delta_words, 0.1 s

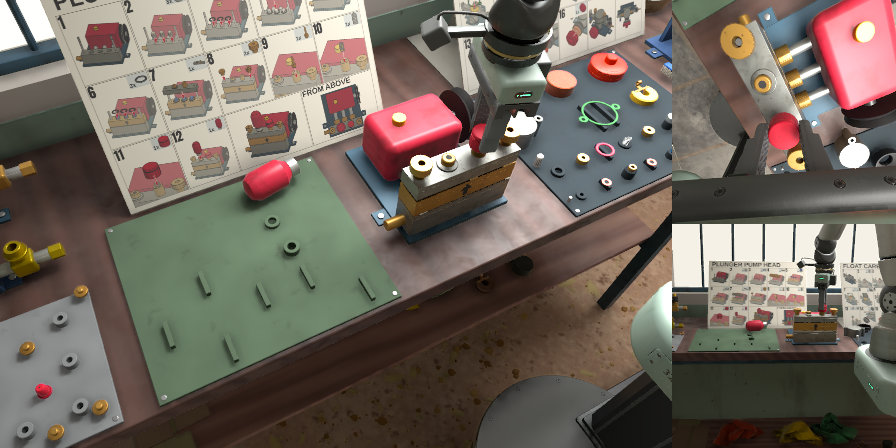R 194 481 502, 0 100 0, -12 0 99, 30. Camera 621, 1 80 60, 100 -1 0

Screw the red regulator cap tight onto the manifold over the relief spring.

R right 0 cw 2 open 22
